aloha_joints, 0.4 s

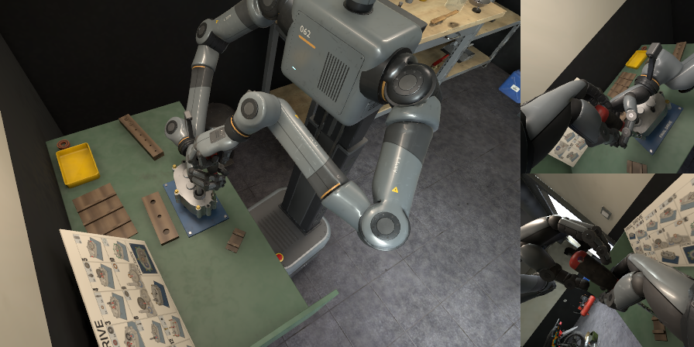R joints 17 49 -58 94 -14 43 140, 419 -6 1089, -49 87 1, 87 49 -1, 4, tips 17 37 123, 24 57 125, 6 57 125, -14 57 121. L joints 47 43 -65 135 29 -83 64, 433 -30 1140, -1 0 -100, -88 48 1, 41, tips 17 -18 124, 26 -76 124, 6 -76 125, -13 -40 65. Torso joints 844. Base. Camera 698 392 1807, -42 -39 -82, -77 63 10
[0.828, 0.757, -1.142, 2.358, 0.508, -1.455, 1.117, 0.43, 0.017, -0.018, 0.124, 0.026, -0.076, 0.124, 0.006, -0.076, 0.125, -0.013, -0.040, 0.065, 0.289, 0.862, -1.018, 1.638, -0.251, 0.757, 2.450, 0.04, 0.017, 0.037, 0.123, 0.024, 0.057, 0.125, 0.006, 0.057, 0.125, -0.014, 0.057, 0.121, 0.844, 0.000, 0.000, 0.000]

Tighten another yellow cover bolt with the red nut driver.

[0.832, 0.660, -1.174, 2.332, 0.405, -1.657, 1.338, 0.43, 0.017, -0.018, 0.124, 0.027, -0.076, 0.124, 0.006, -0.076, 0.125, -0.013, -0.040, 0.066, 0.289, 0.862, -1.018, 1.639, -0.252, 0.756, 2.450, 0.04, 0.017, 0.037, 0.124, 0.024, 0.056, 0.125, 0.006, 0.057, 0.125, -0.014, 0.058, 0.121, 0.844, 0.000, 0.000, 0.000]
